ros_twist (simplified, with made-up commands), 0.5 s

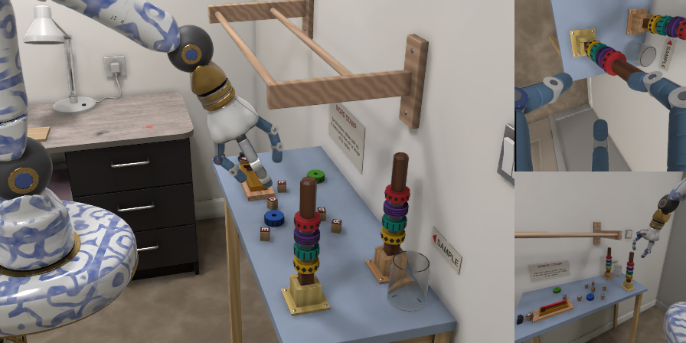R 472 52 300, 44 5 -90, 86 -30 40, 66, tips 0 -41 147, 36 20 147, -35 21 147. Base. Camera 492 -912 799, -2 89 -46, 100 2 -1

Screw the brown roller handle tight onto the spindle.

finished: true
